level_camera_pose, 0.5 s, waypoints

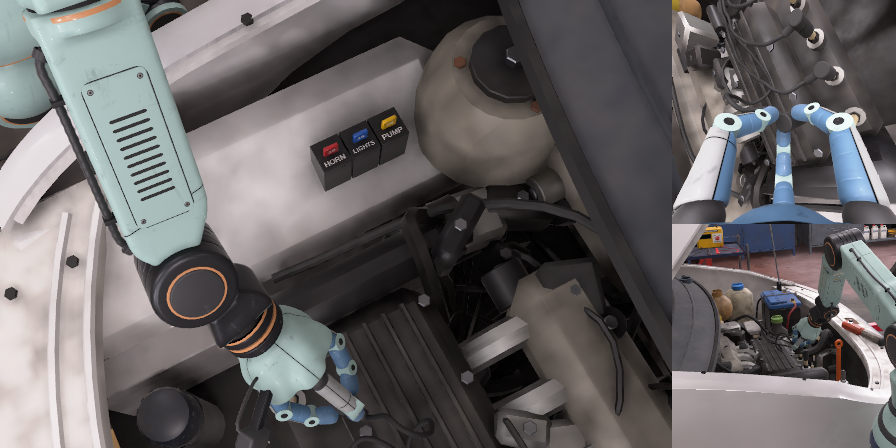R 8 786 61, 53 77 -37, -60 64 49, 19, tips 0 -16 146, 16 9 146, -17 9 147. Camera 854, 0 95 31, 100 0 0
R502696265553577463440564549019t500500500i500500500m500500500

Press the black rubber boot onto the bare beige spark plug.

R486702268548577458446564555004t500508497i488494494m512495494
